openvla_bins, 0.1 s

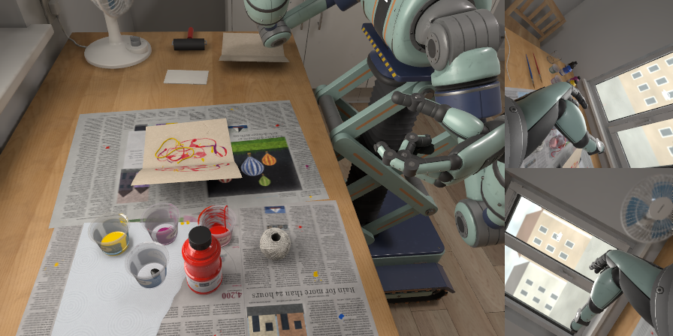R -142 -423 746, -46 47 -75, -87 -39 29, 96, tips 15 -12 123, 21 106 124, 4 106 125, -13 107 122. L 168 -52 457, -88 -39 28, 48 -75 45, 48, tips 15 -1 124, 15 -84 118, 6 -43 75, -10 -40 66. Camera 1358, 3 -71 -70

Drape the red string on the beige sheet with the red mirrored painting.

128 128 128 128 128 128 255 128 128 128 128 128 128 128 128 128 128 128 128 123 131 132 116 135 132 92 128 125 122 128 131 128 128 128 128 128 128 128
